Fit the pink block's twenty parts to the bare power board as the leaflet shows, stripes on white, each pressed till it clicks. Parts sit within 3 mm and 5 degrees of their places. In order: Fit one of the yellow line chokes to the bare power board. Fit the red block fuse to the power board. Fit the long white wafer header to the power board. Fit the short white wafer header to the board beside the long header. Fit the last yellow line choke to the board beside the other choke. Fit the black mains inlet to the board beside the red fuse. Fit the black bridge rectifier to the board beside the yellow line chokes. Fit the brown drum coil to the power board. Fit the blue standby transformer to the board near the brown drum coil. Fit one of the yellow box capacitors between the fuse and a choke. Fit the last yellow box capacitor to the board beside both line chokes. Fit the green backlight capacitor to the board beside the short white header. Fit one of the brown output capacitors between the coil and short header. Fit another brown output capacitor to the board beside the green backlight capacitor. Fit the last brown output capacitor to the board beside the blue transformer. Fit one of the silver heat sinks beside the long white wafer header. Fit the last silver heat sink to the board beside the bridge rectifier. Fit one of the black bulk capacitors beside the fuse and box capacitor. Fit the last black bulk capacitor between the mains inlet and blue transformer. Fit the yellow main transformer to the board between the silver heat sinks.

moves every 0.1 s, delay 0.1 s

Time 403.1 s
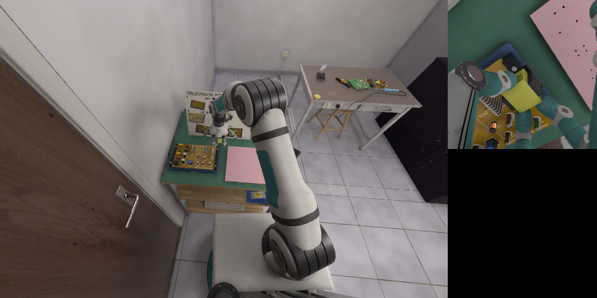C554 R490693407501600500493501400029t500478646i591470644m512519645r488519645l408470644e520565334

R455499495
R456501496
R462507496
R471513496
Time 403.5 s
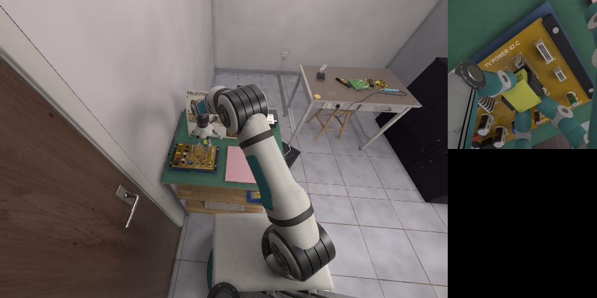C554 R470694405501600500493500400029t500477646i589471645m512519645r487519645l411471645e510571334

R484517497m490478486r511476485
R496518498
R501516499
R502512499
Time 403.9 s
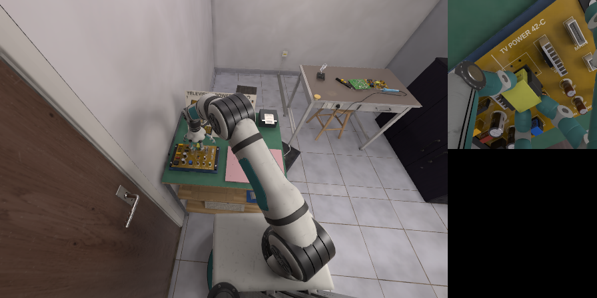C554 R464701404501600500493500400029t500477646i589471645m512519645r487519645l411471645e507577335

R501507499
R501504499m491477485r510475485
hold
R501500499
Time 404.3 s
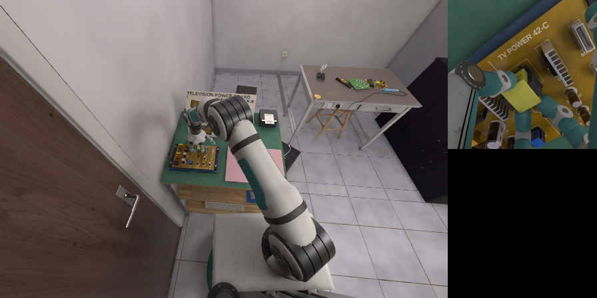C554 R464705404500600500493500400029t500477646i589471645m512519645r487519646l411471645e507578336

hold
hold
R501500498501500501500
R500501497502500502500
R500502497
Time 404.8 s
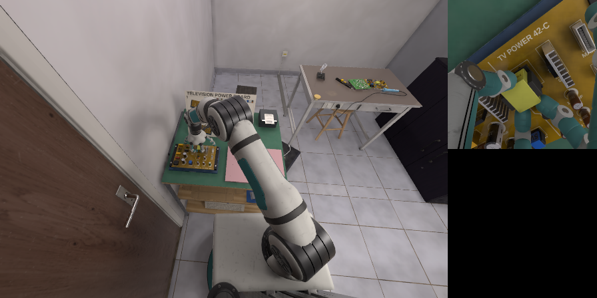C554 R464706404499600501493501400029t500477646i589471645m512519645r487519645l411471645e507578336

R501502499m492477486r509475486
R501503499
R501502499
hold
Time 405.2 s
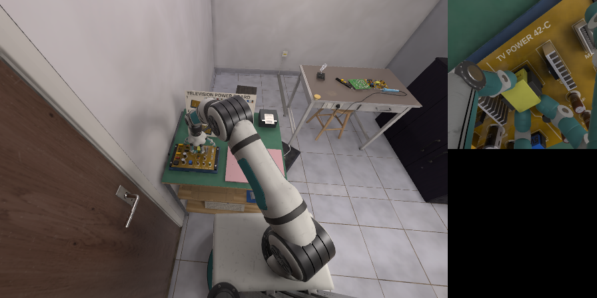C554 R464707404499600502493502400029t500477646i589471645m513519645r487519646l411471645e507578336

R501499499
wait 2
R501502499
R501504499
R501506499m493477486r508475485
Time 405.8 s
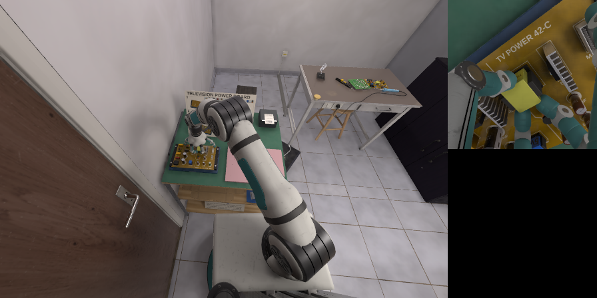C554 R464708404498600502493502400029t500477646i589471645m513519645r487519646l411471645e506579337

R501508499
R501508499
Rm486480486r515479485
hold
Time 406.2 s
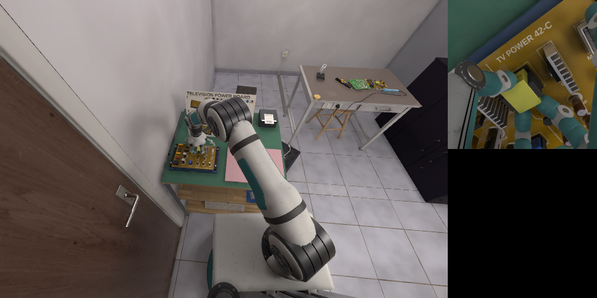C554 R464708405498600503493502400029t500478645i589471645m512519645r488519645l411471645e506579337

hold
R501503498
R501499498t500522487m491484490r510482489
R501498498t500508496m497494497r503494497
Rt500499500m501500500r499500500
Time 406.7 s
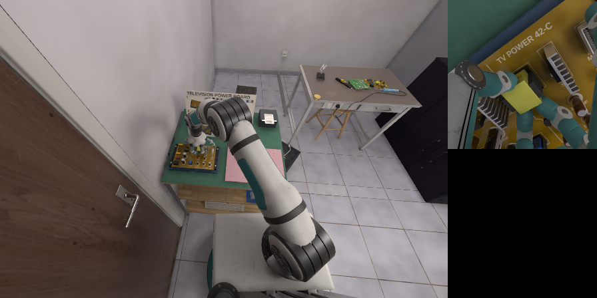C554 R464708404499600502493502400029t500478645i589471645m511520645r489520645l411471645e506579337

hold
Rm501500500r499500500
Rt500500499m501500500r500501500
Rt500498500m502502500r498502500
Rt500498499r498502499
hold
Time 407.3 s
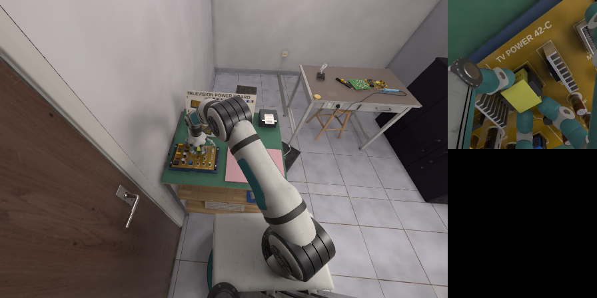C554 R464708404499600502493502400036t500474646i589471645m514522645r487522646l411471645e506579336

Rm500500499r500501500
Rt500499501i511497494m501501500r498501501l489497494
R501495499t500498501i513496492m502501501r497501501l484495491
R501491499t500498501i517495490m503501501l484495490
R501485499i514495491m503501501r498501501l488496491
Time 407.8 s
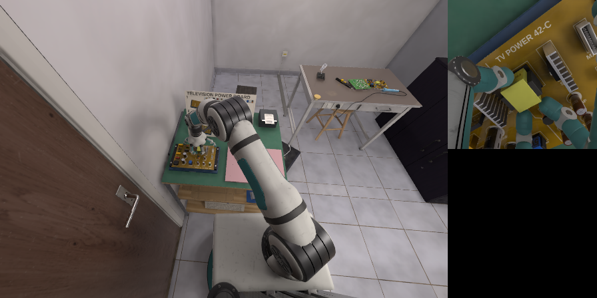C554 R464707404499600502493502400040t500472646i599468639m515523645r484523646l399467639e507578336

R503481498t500497501i510497492m503502501r497502501l491497493
R512476495500501500500t500494501i505498495m504505501r496505501
R523473490500503500500t500491500i504499496m505507500r495507500l496499497
R533474486500505500500t500493500i504499496m504506500
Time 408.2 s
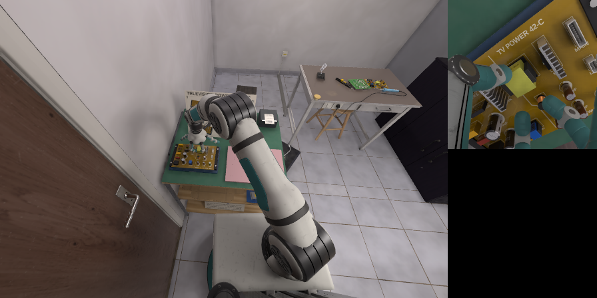C554 R468698402499600502492502400049t500467647i608465633m519526647r481527647l388464630e511569332

R540478483499507500500
R542482482499507500500r499501500
R543484481499507500500
R544485481499507499500
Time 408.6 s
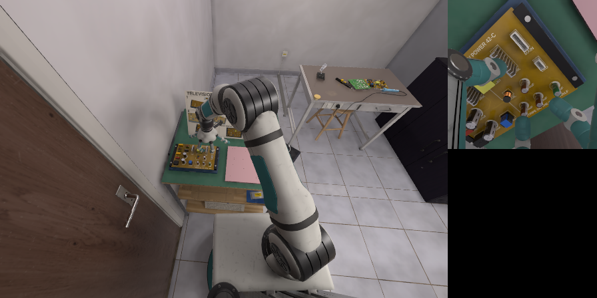C554 R484689396498600502482502402060t500462647i609465633m522531646r478531647l388464630e520556327

R544485481499507499500
R544486481499507499500
R544487481500507499500
R544487480500507499500
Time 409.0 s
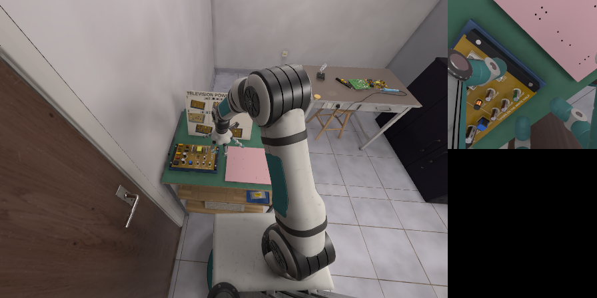C554 R503684388499600501471501404060t500462647i609465633m522531646r478531647l388464630e530546320

R544487480499507500500
R545488481499507500500
R544489482499507499500
R539490483499507499500
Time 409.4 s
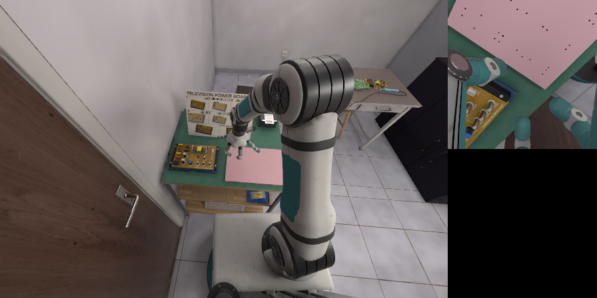C554 R522679380499600501461501408060t500462647i609465633m522531646r478531647l388464630e539539312

R533492485499507499500
R524494489499505499500
R516496493500504499500
R508498496
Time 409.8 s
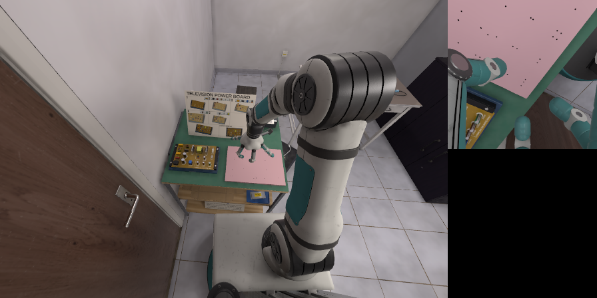C554 R535676375500600500453500412060t500462647i609465633m522531646r478531647l388464630e544536307

R503499498500501500500
hold
hold
hold
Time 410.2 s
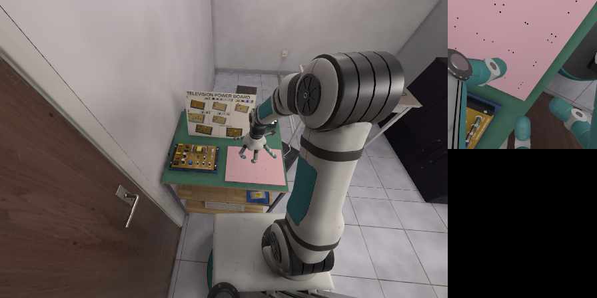C554 R536675374500600500451500413060t500462647i609465633m522531646r478531647l388464630e544536307

hold
hold
hold
hold
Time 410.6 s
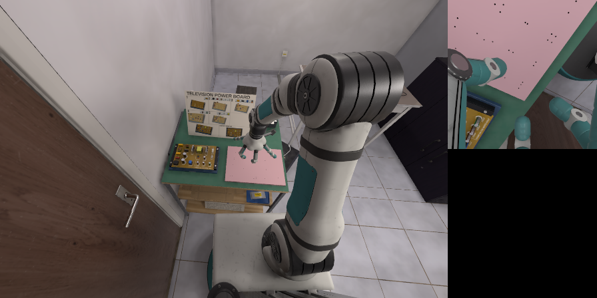C554 R536675374500600500452500413060t500462647i609465633m522531646r478531647l388464630e544536307

hold
hold
hold
hold
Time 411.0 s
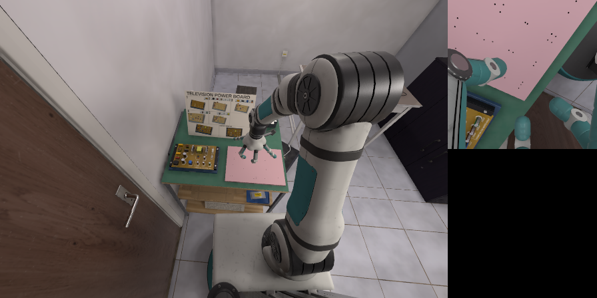C554 R536675374500600500452500413060t500462647i609465633m522531646r478531647l388464630e544536307

done
